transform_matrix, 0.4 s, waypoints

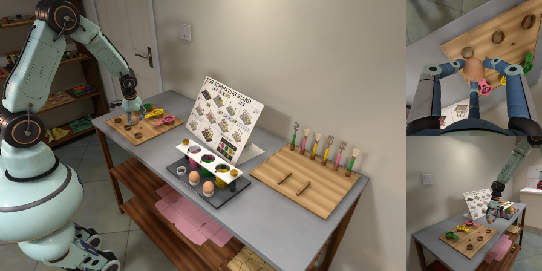R 453 112 939, 11 26 -96, 79 56 24, 39, tips 0 -28 146, 24 14 146, -23 14 146. Base. Camera -95 -953 1596, 58 60 -55, 71 -70 -2
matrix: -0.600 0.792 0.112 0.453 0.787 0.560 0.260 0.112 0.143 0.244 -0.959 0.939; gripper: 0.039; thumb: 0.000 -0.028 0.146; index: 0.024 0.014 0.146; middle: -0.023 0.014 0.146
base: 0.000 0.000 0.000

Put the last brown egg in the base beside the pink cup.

matrix: -0.375 0.910 0.176 0.444 0.917 0.337 0.213 -0.035 0.134 0.241 -0.961 0.958; gripper: 0.024; thumb: 0.000 -0.021 0.144; index: 0.015 0.008 0.143; middle: -0.016 0.009 0.143
